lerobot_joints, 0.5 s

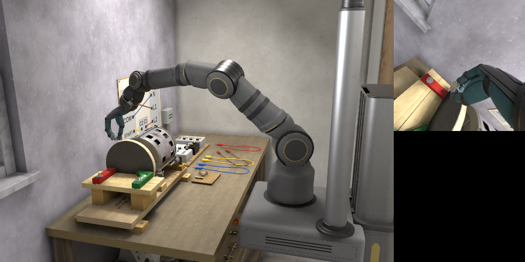R joints -15 39 -35 67 35 46 -23, 648 -46 270, -2 -1 -100, 100 -2 -2, 8, tips 13 30 104, 18 52 104, 4 50 105. Torso joints 577. Base. Camera -3 1042 612, 30 -92 -26, -95 -31 -2
{"j1.pos": -14.6, "j2.pos": 39.2, "j3.pos": -35.1, "j4.pos": 67.0, "j5.pos": 34.6, "j6.pos": 46.0, "j7.pos": -23.1, "grip.pos": 10, "thumb_x.pos": 12.8, "thumb_y.pos": 30.3, "thumb_z.pos": 104.2, "index_x.pos": 18.4, "index_y.pos": 51.7, "index_z.pos": 104.5, "middle_x.pos": 3.5, "middle_y.pos": 49.7, "middle_z.pos": 105.1, "t1.pos": 576.7, "forward.pos": 0.0, "left.pos": 0.0, "turn_left.pos": 0.0}

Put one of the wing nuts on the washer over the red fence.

{"j1.pos": -3.8, "j2.pos": 58.5, "j3.pos": -21.1, "j4.pos": 47.2, "j5.pos": 42.1, "j6.pos": 46.6, "j7.pos": -41.5, "grip.pos": 0, "thumb_x.pos": 13.5, "thumb_y.pos": 46.8, "thumb_z.pos": 98.1, "index_x.pos": 17.6, "index_y.pos": 42.9, "index_z.pos": 101.4, "middle_x.pos": 3.5, "middle_y.pos": 42.0, "middle_z.pos": 101.6, "t1.pos": 576.7, "forward.pos": 0.0, "left.pos": 0.2, "turn_left.pos": 0.0}
